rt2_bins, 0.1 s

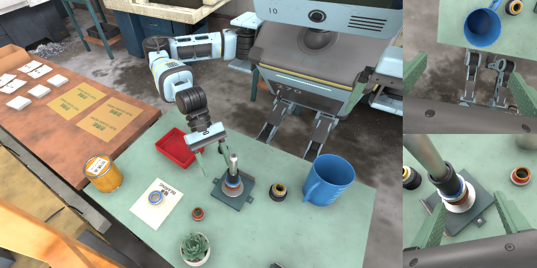R 549 -92 92, 34 63 -70, 88 -47 0, 64. L 383 199 306, 0 0 -100, 0 -100 0, 110. Base. Camera 823 114 625, -49 -45 -74, -59 80 -9

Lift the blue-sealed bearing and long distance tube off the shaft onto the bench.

0 126 136 126 128 128 128 107 128 128 128 128 128 128 0 128 128 128
